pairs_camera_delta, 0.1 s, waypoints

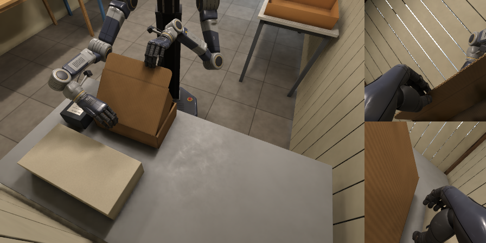R -320 -8 875, 20 66 72, 88 21 -43, 60, tips 15 9 124, 21 85 125, 4 85 125, -12 84 121, -27 87 110. L -142 -245 864, -31 95 10, 22 -3 97, 0, tips 15 -40 125, 21 -53 125, 3 -52 125, -12 -53 122, -28 -50 108. Base. Camera 1642, 4 -59 -81

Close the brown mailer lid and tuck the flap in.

R: position x=+4 y=+12 z=+16 rotation rx=-0.1 ry=+0.3 rz=+0.7 grip=+1 thumb thumb_x=+0 thumb_y=+0 thumb_z=+0 index index_x=+0 index_y=+0 index_z=+0 middle middle_x=+0 middle_y=+0 middle_z=+0 ring ring_x=+0 ring_y=+0 ring_z=+0 | L: position x=+0 y=+0 z=+0 rotation rx=+0.4 ry=-0.7 rz=+0.0 thumb thumb_x=+1 thumb_y=-18 thumb_z=-7 index index_x=+0 index_y=+4 index_z=-1 middle middle_x=+1 middle_y=+10 middle_z=-6 ring ring_x=+0 ring_y=+3 ring_z=-1 little little_x=+0 little_y=+0 little_z=+0 | base forward=+0 left=+0 turn_left=+0.0
